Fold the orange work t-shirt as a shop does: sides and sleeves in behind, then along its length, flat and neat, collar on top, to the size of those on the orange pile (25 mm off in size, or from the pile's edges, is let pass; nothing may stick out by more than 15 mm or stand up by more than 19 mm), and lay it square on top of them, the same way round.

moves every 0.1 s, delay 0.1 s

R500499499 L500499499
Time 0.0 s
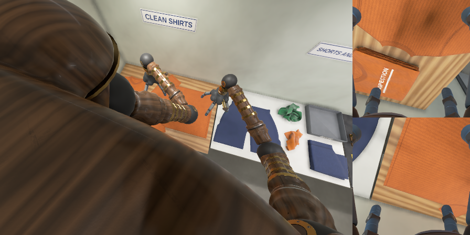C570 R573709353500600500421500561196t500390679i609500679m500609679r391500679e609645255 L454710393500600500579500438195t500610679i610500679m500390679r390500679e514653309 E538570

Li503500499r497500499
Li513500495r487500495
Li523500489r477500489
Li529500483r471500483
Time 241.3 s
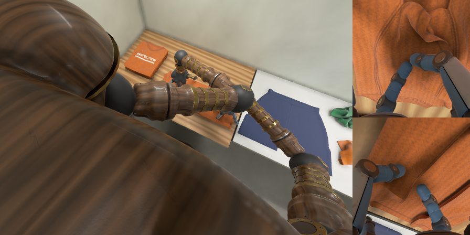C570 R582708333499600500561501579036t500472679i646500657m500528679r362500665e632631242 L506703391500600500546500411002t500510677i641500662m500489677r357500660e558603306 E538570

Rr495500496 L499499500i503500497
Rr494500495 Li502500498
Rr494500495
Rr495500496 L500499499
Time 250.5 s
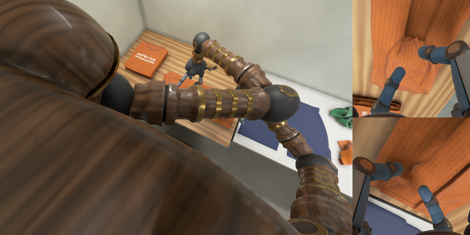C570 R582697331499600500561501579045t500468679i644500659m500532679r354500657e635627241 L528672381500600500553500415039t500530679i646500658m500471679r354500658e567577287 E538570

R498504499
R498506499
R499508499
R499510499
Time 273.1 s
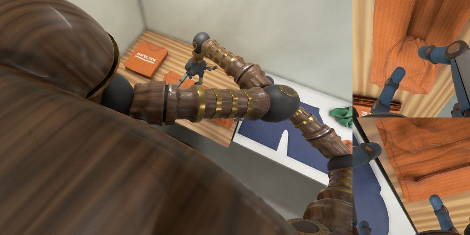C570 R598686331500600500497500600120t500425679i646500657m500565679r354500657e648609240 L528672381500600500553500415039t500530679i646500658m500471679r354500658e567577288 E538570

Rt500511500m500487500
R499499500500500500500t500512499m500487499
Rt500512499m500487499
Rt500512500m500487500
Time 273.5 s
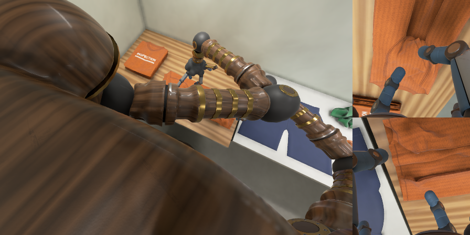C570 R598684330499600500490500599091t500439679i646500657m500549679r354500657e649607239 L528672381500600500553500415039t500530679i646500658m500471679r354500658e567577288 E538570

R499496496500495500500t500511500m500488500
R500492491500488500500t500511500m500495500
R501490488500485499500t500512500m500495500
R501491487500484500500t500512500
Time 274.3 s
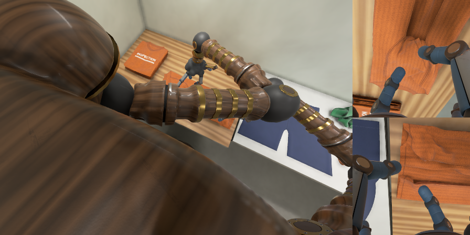C570 R600679322500600500458500591046t500465678i646500658m500530678r355500658e653601233 L528672381500600500553500415039t500530679i646500658m500471679r354500658e567577288 E538570

R501494486499487500500t500511496i496500503m500486493r504500504
R502495487500488500500t500501501i501500499m500504502r498500499
R502495488500488500500t500501500i503500498m500499500r500500501
R501496488500488500500t500495503m500511505r497500498
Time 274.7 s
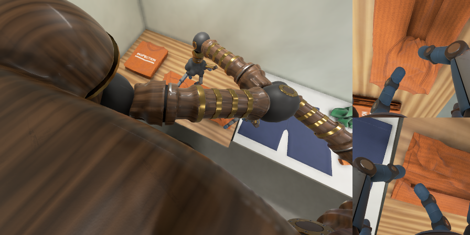C570 R602677316500600500440500580029t500473676i640500663m500521674r357500660e656596228 L528672381500600500553500415039t500530679i646500658m500471679r354500658e567577288 E538570

R501496489500490500500i503500497
R502496490500491500500
R501497490499491500500
R501498491499492500500i501500499
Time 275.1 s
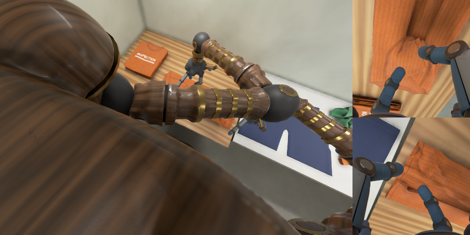C570 R603675311499600500428499569044t500468679i645500658m500531679r355500658e658593224 L528672381500600500553500415039t500530679i646500658m500471679r354500658e567577288 E538570

R501498493500494500500
R500497494500495500500
R499498496
hold
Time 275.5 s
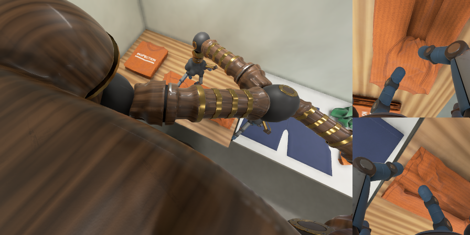C570 R604674308499600500421499561045t500468679i646500658m500532679r354500658e659591221 L528672381500600500553500415039t500530679i646500658m500471679r354500658e567577288 E538570

hold
hold
hold
L499499501500499499500
L500498502501499499500
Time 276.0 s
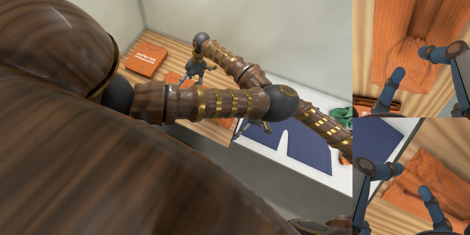C570 R604675308499600500421500561045t500468679i646500657m500532679r354500658e659591221 L528672381500600500553500415039t500530679i646500658m500471679r354500658e567577288 E538570

L500497503502499500500
L501497505502498500500e499504500
L502496507502498499500e499507500
L503495508503498498500e499507499
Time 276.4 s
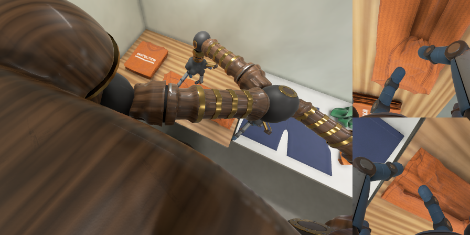C570 R604675308499600500421500561045t500468679i646500657m500532679r354500658e659591221 L529671383500600502556502417039t500530679i646500658m500471679r354500658e567578288 E538570

L504494509503498498500e499508499
L504493510503497499500e498510500
L505493511504497498500e498511498
L507491512505497497500e498511497
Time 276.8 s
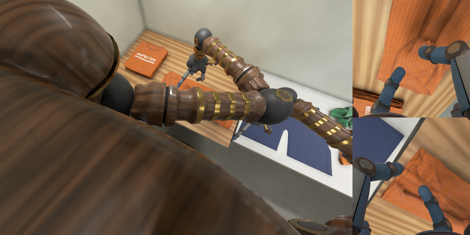C570 R604675308499600500421500561045t500468679i646500657m500532679r354500658e659591221 L531668388502600507559504419039t500530679i646500658m500471679r354500658e567581287 E538570

L508490512505497497500e498512496
L510489513505497497500e497514496
L512487514506497497500e496515496
L513486514506497496500e496516496
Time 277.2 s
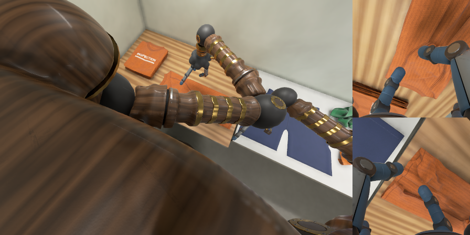C570 R604675308499600500421500561045t500468679i646500657m500532679r354500658e659591221 L536664394506599515563508423039t500530679i646500658m500471679r354500658e566586285 E538570

L515486513506497496500e496516496
L517485513506497496500e495518495
L519483512507497495500e494518495
L521482510507497494500e494517495
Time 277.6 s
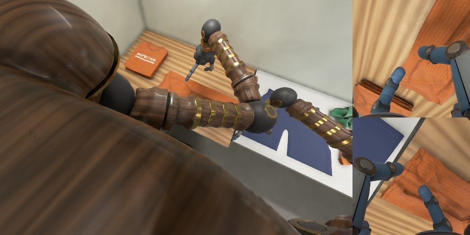C570 R604675308499600500421500561045t500468679i646500657m500532679r354500658e659591221 L544657400510597524567511427039t500530679i646500658m500471679r354500658e564593283 E538570

L524481508506498493500e493519495
L527480507506499493500e492521496
L529480505506500493500e492520495
L531479502506500493500e491521495
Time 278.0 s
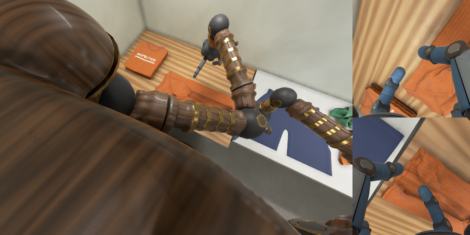C570 R604675308499600500421500561045t500468679i646500657m500532679r354500658e659591221 L556648404518593533571511430039t500530679i646500658m500471679r354500658e561601280 E538570

L533478499505501492500e490523494
L534479496505502492500e488524496
L535479494505502492500e488523497
L535479492505502491500e487523498
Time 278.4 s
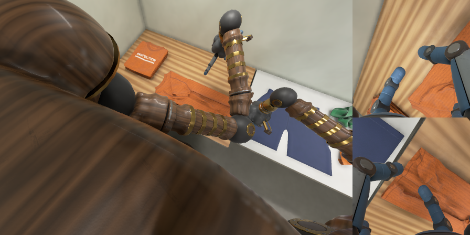C570 R603675308499600500421500561045t500468679i646500657m500532679r354500658e659591221 L572639403528587539571509430039t500530679i646500658m500471679r354500658e556611277 E538570

L534479490504503491500e486524501
L533479489504504491500e485524503
L531480488505505491500e484525505
L529480488505505491500e484525507
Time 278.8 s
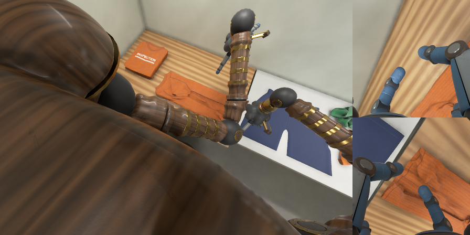C570 R603675308499600500421500561045t500468679i646500657m500532679r354500658e659591221 L588630399540581544569505427039t500530679i646500658m500471679r354500658e550621277 E538570

L526480488505505491500e483524510
L524480488505506491500e481524513
L523481487505507491500e479524515
L522483485505509491500e478525517
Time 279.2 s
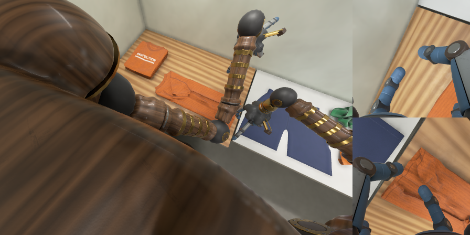C570 R603675308499600500421500561045t500468679i646500657m500532679r354500658e659591221 L601621393553572545563503422039t500530679i646500658m500471679r354500658e543632280 E538570

L521487482504511491500e477525518
L522493479503513492500e475524520
L522500477503516494500e475522521
L520508478502519495500e476519521
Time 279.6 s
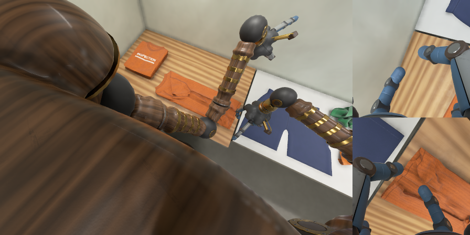C570 R604675308499600500421500561045t500468679i646500657m500532679r354500658e659591221 L613616383567563539549501413039t500530679i646500658m500471679r354500658e533642287 E538570

L517514479501520497500e478516522
L514517481501521498500e480513522
L511519483501522498500e481510522
L508518485501523498500e483507523
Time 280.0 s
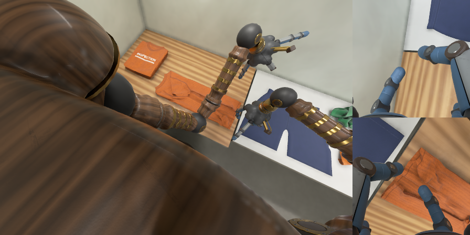C570 R604674308499600500421500561045t500468679i646500657m500532679r354500658e659591221 L621623373577561518521502402039t500530679i646500658m500471679r354500658e523649296 E538570

L504516487502523498500e486505523
L502512490502522497500e488504523
L500505492503520496500e491501523
L499498494505519496500e493498523
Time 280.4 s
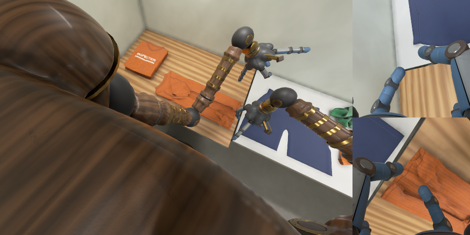C570 R604675308499600500421500561045t500468679i646500657m500532679r354500658e659591221 L624630366581558494489505401039t500530679i646500658m500471679r354500658e516652305 E538570

L499493495507518496500e495496525
L498488497508517496500e497494525
L498484498510516496500e498492526
L498482499511515496500e498490527
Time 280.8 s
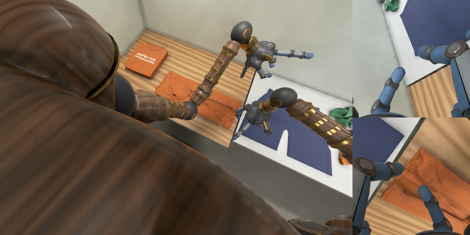C570 R604675308499600500421500561045t500468679i646500657m500532679r354500658e659591220 L625627363580556479464518408039t500530679i646500658m500471679r354500658e513652314 E538570

L496482500512515497500e498490527
L494482501513514498500e498489528
L494484501513514498500e497489528
L492488501512514499500e495488528
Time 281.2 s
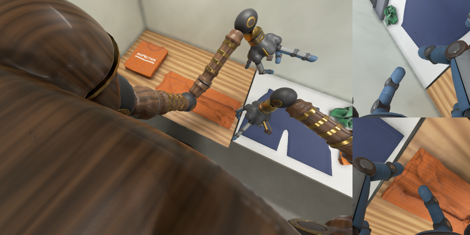C570 R604675308499600500421500561045t500468679i646500657m500532679r354500658e659591220 L623619362577557473446536424039t500530679i646500658m500471679r354500658e512648326 E538570

L490490502512513500500e493488528
L489493503512513500500e491488527
L487496503512514500500e490488527
L485499504511514501500e488488527
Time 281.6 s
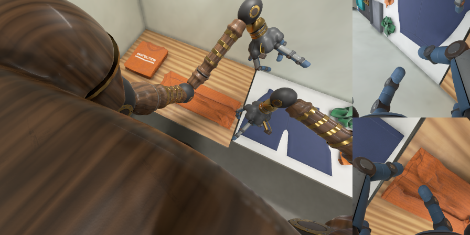C570 R604675308499600500421500561045t500468679i646500657m500532679r354500658e659591220 L619617363571563469433549445039t500530679i646500658m500471679r354500658e509643337 E538570

L484501505511513502500e487488527
L482504506511513503500e486488526
L480506507510513504500e485488525
L479509507509513504500e483489524
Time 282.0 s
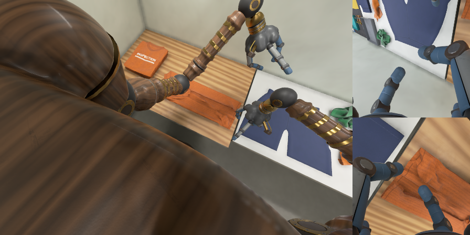C570 R604675307499600500421500561045t500468679i646500657m500532679r354500658e659591220 L612618366562571467422554469039t500530679i646500658m500471679r354500658e502639348 E538570

L477511508508512504500e482489523
L476513508508512505500e481489521
L474513509507512505500e480488521
L473515509506512506500e479488520
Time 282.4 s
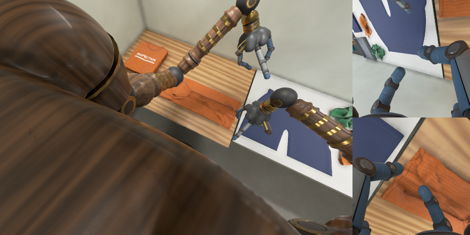C570 R604674307499600500421500561045t500468679i646500657m500532679r354500658e659591220 L603624369551579466415552491039t500530679i646500658m500471679r354500658e494635358 E538570

L472517509506512506500e479488519
L471518509505512506500e479488518
L471518508504512507500e479487518
L473518507504512507500e481484518
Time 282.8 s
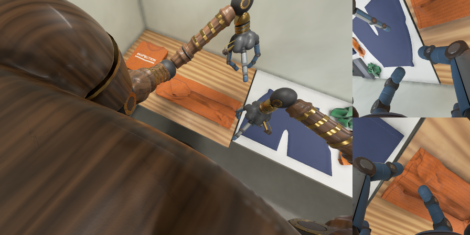C570 R604675307499600500421500561045t500468679i646500657m500532679r354500658e659591220 L590633373538586465411544511039t500530679i646500658m500471679r354500658e484631366 E538570

L478518505504511507500e484483518
L485517502504510507500e489481517
L492516499505510507500e495479516
L499515497505509506500e500477515
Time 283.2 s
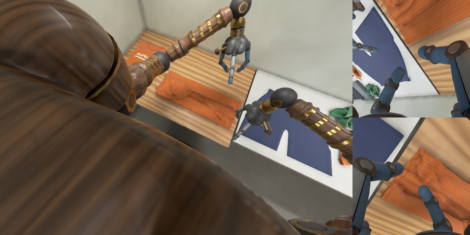C570 R604674307499600500421500561045t500468679i646500657m500532679r354500658e659591220 L582641375523591466410533529039t500530679i646500658m500471679r354500658e476624373 E538570

L504513496505507505500e504476514
L508511495505506504500e508476513
L510510494505505504500e511477511
L512509494505505503500e513478509
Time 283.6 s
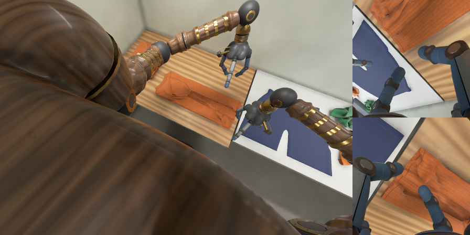C570 R604675307499600500421500561045t500468679i646500657m500532679r354500658e659591220 L584647374512595471412524541039t500530679i646500658m500471679r354500658e476614379 E538570

L513508495505504502500e513478508
L512508496505503502500e513479507
L510507497505503501500e513481506
L510506498505503501500e513481505
